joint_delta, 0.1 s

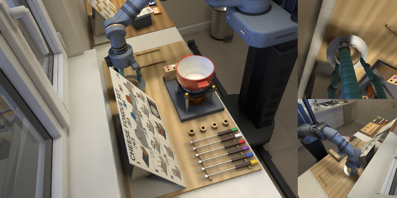R joints 23 -38 65 57 -19 68 17, 682 69 870, 1 0 -100, -34 -94 0, 92. Torso joints 794. Base. Camera 694 929 1662, -7 -68 -73, -96 24 -13

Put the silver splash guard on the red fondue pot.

R550427407601503496524491
